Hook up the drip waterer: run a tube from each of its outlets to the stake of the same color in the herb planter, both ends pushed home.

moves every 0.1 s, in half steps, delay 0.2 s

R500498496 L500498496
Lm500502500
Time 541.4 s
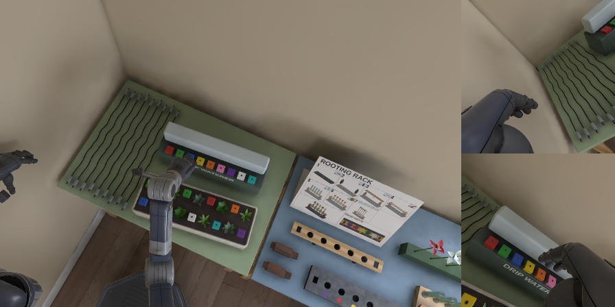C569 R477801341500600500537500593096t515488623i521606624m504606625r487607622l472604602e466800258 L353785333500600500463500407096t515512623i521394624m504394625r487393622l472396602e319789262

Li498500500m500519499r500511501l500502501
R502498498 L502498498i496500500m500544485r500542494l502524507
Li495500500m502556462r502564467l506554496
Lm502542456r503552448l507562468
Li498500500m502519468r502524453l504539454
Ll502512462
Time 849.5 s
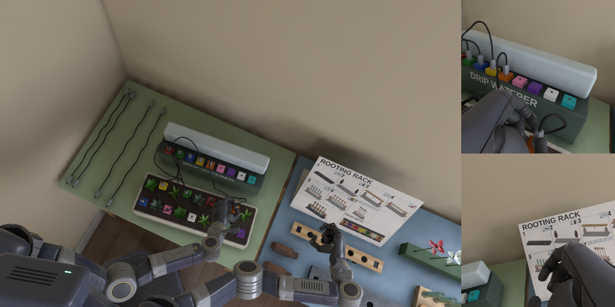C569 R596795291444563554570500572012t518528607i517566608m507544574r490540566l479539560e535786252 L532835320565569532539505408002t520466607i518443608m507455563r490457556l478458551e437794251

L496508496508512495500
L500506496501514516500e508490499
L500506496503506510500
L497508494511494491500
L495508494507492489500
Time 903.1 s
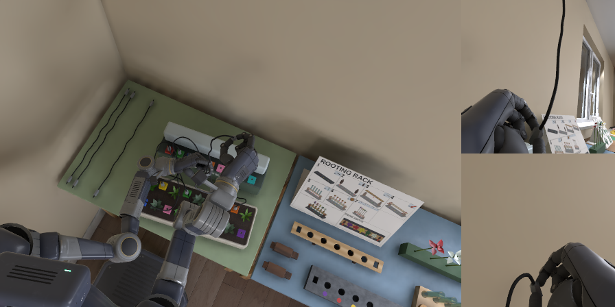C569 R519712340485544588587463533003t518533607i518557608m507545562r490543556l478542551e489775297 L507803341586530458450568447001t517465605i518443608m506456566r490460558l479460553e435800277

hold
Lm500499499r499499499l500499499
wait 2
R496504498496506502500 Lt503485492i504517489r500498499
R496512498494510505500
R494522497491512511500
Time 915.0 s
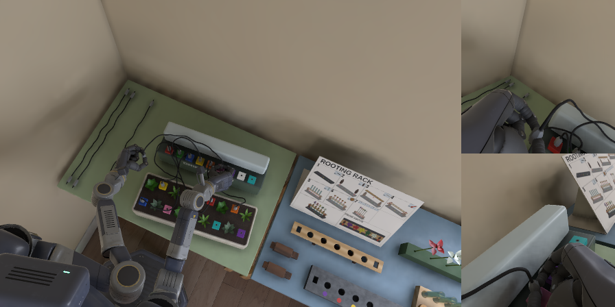C569 R518837361499565576600500501002t520533607i519556609m507545564r490542557l478541551e472825249 L446810361573559535544500410001t516465605i519443608m506455563r490457556l478458551e448762250

R498476502t497497500i498507500m499500506r500499505l500499504
R500468500i499504500l500500502
R500468500t500500499i500501500
R498478500i500499500
hold
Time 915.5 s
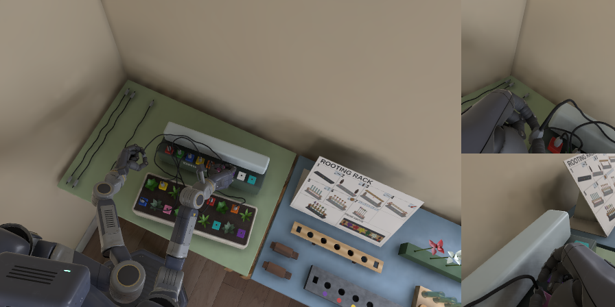C569 R518832362499565576600500502008t517531606i518564608m506543574r490540565l478539559e472825250 L446810362573559535544500410001t516465605i519443608m506455563r490457556l478458551e448762250

hold
hold
Rt500504500i501495500
Rt500504501
Ri501495500
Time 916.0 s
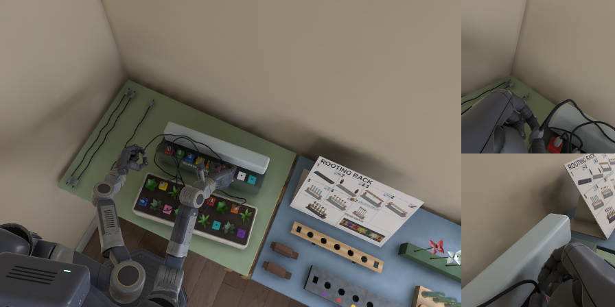C569 R518830362499565576600500502006t518532606i518563608m506543574r490540566l478539559e472824251 L446810361573559535544500410001t516465605i519443608m506455563r490457556l478458551e448762250

Rt500502500i500495500
Ri500495500
Rt500502500i500495500
Rt500502500i501495500
Rt500503500i501495499
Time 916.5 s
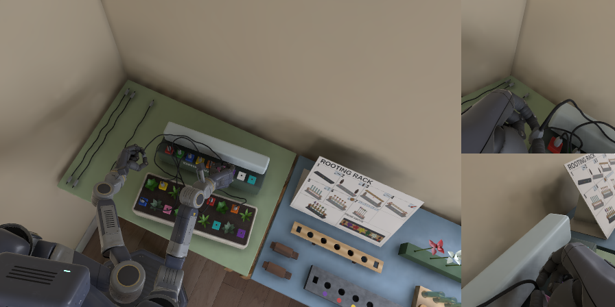C569 R518830362499565576600500502000t518536606i519556608m506543574r490540566l478539559e472824251 L446810361573559535544500410001t516465605i519443608m506455563r490457556l478458551e448762250

Rt500503500i501495499
Rt500504499i501495498
Rt500505499
Rt500503498i500497498
Rt501514491i502486490m500500498r500500498l500500498
Rt503524482i505478480m501500497r500500497
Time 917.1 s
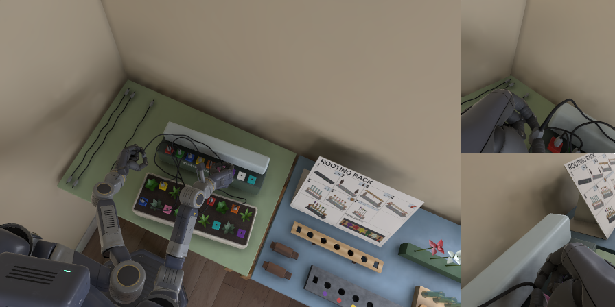C569 R518830362499565576600500502000t518538607i520552609m506543574r490540566l478539559e472824251 L446810361573559535544500410001t516465605i519443608m506455563r490457556l478458551e448762250

Rt505528477i507474475l501500497
Rm500500497r500500497
Rm500500497r500500497l501501498
Rm500500497l501501498
R498502498t505527478m500500497r500500497l500500498
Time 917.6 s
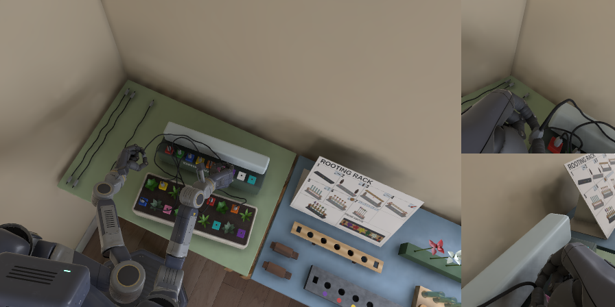C569 R518830362499565576600500502000t518539606i519551608m507543571r490540563l479540557e472824251 L446810361573559535544500410001t516465605i519443608m506455563r490457556l478458551e448762250

R498506498m500500497l500500498
R498512498500498500500m500500497r500501497l500500498
R498518498500488500500m500500497l500501498
R500524496498484500500l500501498
R501530494498500500500m500501498r499501499
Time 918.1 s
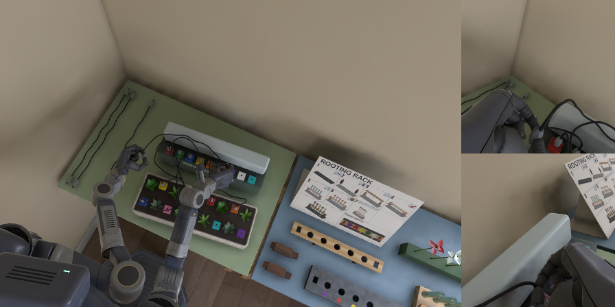C569 R518831362498565576600500502000t518540606i519552608m507543566r490540559l479540553e472825251 L446810361573559535544500410001t516465605i519443608m506455563r490457556l478458551e448762250

R499536494496518502500i507474476l500501499
R496540496496526502500m500501499r500501499
R501540494496522502500r500501499
R504536494496502502500
R504532494494482501500r500501499
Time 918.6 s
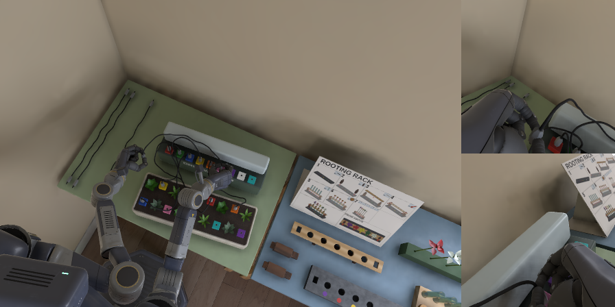C569 R517832362502564577600500498000t518540605i519552607m507544563r490541557l478542551e471825251 L446810361573559535544500410001t516465605i519443608m506455563r490457556l478458551e448762250

R502528496494474501500i506474477
R500526496494480501500
R500524496496500500500
R500522496496516500500 Lt505483491
hold
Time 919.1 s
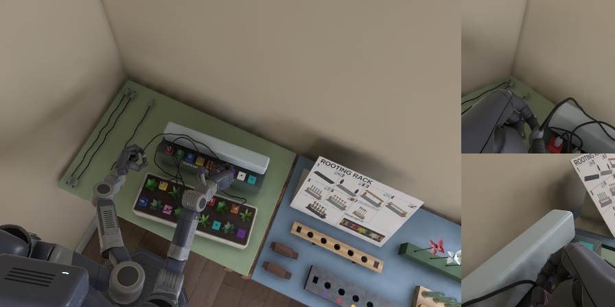C569 R517833362493564577600500509000t518540605i520552607m507545563r490543556l478542551e472825249 L446810361573559535544500410001t516465605i519443608m506455563r490457556l478458551e448762250

hold
R500522498498502502500
hold
hold
R500514496t504526480i506475478 Lt504481489i504519486
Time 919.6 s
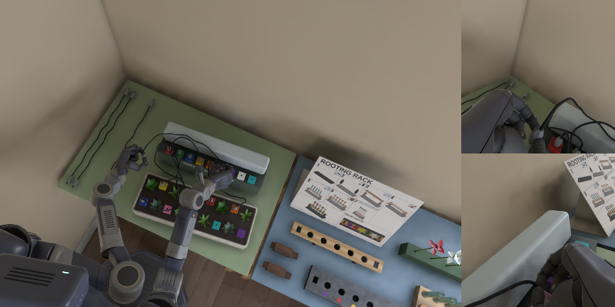C569 R517833362499564577600500502000t518540605i520552607m507545563r490543556l478542551e472825250 L446810361573559535544500410001t517465605i519443608m506455563r490457556l478458551e448762250

R500508496t502516490i503485488m500500503r500499502l501499502 Lt505479488i505521485
R500502498t500500499i500503497m500498507r500498507l500499503
R500498496t499489501i498513500m500499507r500498506l501498507
R499496486t499487503i498515501m500500506
R500494476t499486503i498513502m500500505r500500502
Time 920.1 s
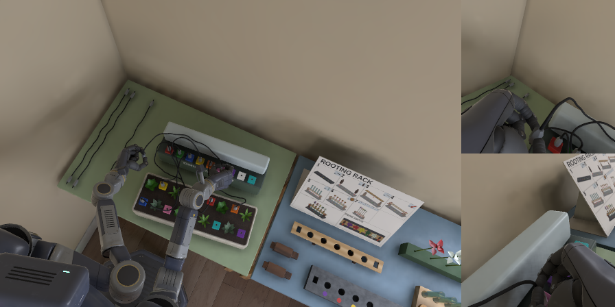C569 R518832362499564576600500501000t518540605i519553607m507544566r490541558l478541553e471825250 L446810362573559535544500410001t517465606i519443608m506455563r490457556l478458551e448762250

R498494482t499495501i499504501r500500502l500499502 Le495524492
Rt500500499r500500502 Le485554483
Ri500498500r500500502 Le480568480
Rr500500502 Le473574482
Le469576485
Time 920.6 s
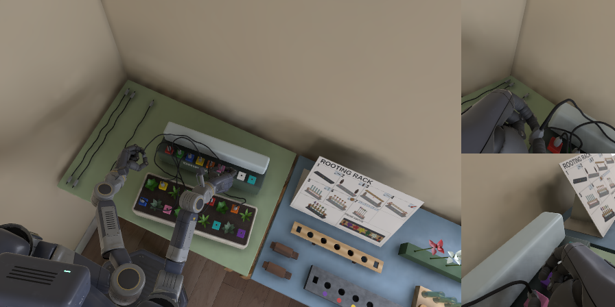C569 R518831359499565576600500501013t517527607i517567608m507543574r490540564l479539559e471826248 L446810361573559535544500410001t517465606i518443608m506455563r490457556l478458551e447768248

Le465576489
Le460574493
Le456574496
R498500498 Le454572502
Le449570506
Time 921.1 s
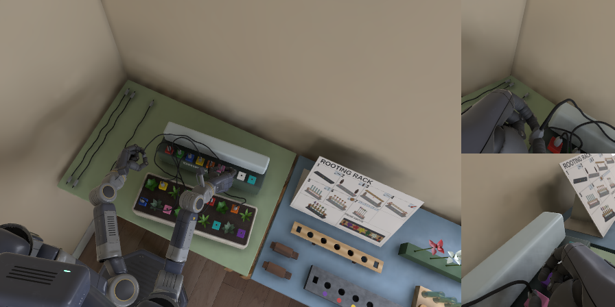C569 R518831359499565576600500501011t517528606i517566608m507543574r490540566l479539559e471826248 L446810361573559535544500410001t517465606i518443608m506455563r490457556l478458551e438788244

Le445570511
Le440568517
Le438564521
Le435558527
Le433554530
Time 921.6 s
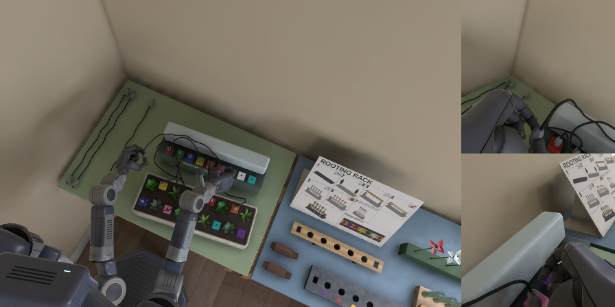C569 R518832359499565576600500501011t517528606i517566608m507543574r490540566l479539559e471826248 L446810361573559535544500410001t517465606i518443608m506455563r490457556l478458551e420810247

Le431548534
Le432544538
Le434536541
L498498500e438530541
R499492488 L501498492e443522533
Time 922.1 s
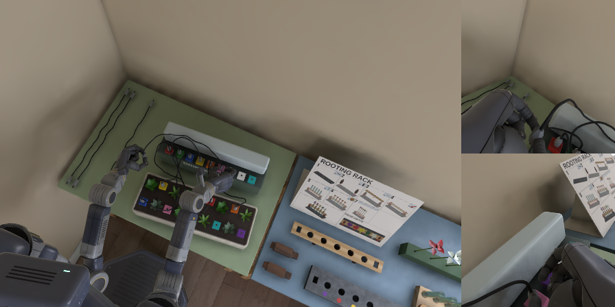C569 R518832359499565576600500501011t517528606i517566608m507543574r490540566l479539559e471826248 L446810361573559535544500410001t517465606i518443608m506455563r490457556l478458551e405821254

R501484470 L504500476500498500500e448516518
R500470452 L508500458
R499454440 L511500443498498500500e441510509
R500442434 L514498431496496500500e432510522
R502434430 L517500419496494498500e433506532
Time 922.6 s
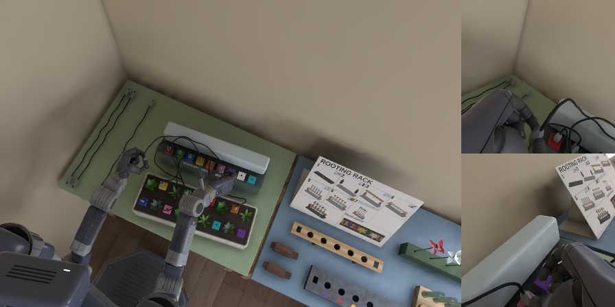C569 R518828353499565576600500501011t517528606i517566608m507543574r490540566l479539559e471827244 L447810357572559536545500411001t517465606i518443608m506455563r490457556l478458551e388827260

R510424433498496500500 L518502409498492498500e447504530
R523416442498488500500 L521502399496492500500e472502522
R534412451500482500500 L523502396496492500500
R544412456500478500500 L525502394496492500500
R552424456498474500500 L524512404496494500500
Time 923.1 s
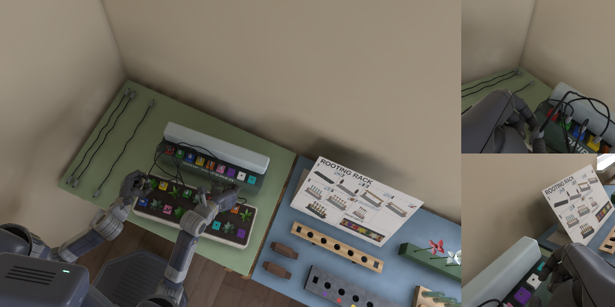C569 R520809336496565576600500505011t517528606i517566608m507543574r490540566l479539559e472828240 L452810335571559539550497413001t517465606i518443608m506455563r490457556l478458551e373829267

R558442453498472500500 L516534429496496500500
R558464451498472498500 L510552457498498500500
R552490454500472498500 L504558480
R544508460500474500500 L499554494
R537516465500480500500 L498546498498500500500
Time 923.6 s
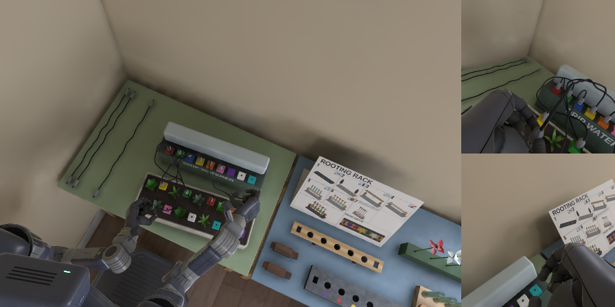C569 R534792323479566572596500528011t517528606i517566608m507543574r490540566l479539559e482823255 L457817314569560541555495417001t517465606i518443608m506455563r490457556l478458551e372828270

R524514476500486498500 L498532498
R509508489 L498514498e492500495
R500502496 Lt503479487
L498498500
hold
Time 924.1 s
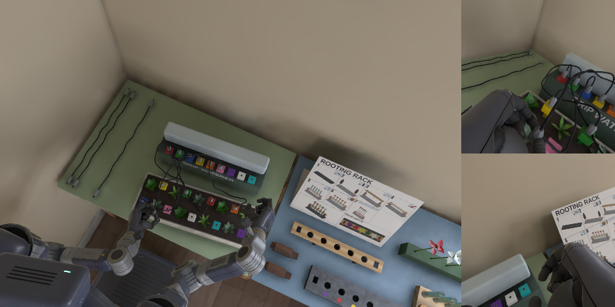C569 R543795315467566567590500544011t517528606i517566608m507543574r490540566l479539559e488821255 L457828313569560541555494417001t517465606i518443608m506455563r490457556l478458551e366828272

hold
L509502507
L521508514498498498500
L529512519
L534512519498498498500
